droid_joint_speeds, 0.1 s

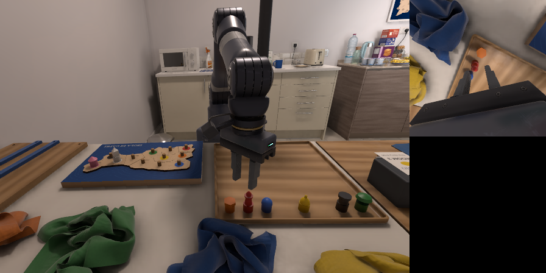R joints -29 51 53 0 77 50, 571 282 894, -1 -1 -100, -36 -93 1, 35. Torso joints 421. Base. Camera 944 394 1170, -80 -45 -40, -47 88 -4

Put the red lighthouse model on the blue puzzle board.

[-0.06, 0.08, -0.05, 0.00, -0.03, 0.06, 0.68, 0.000, 0.000, 0.000, 0.00]
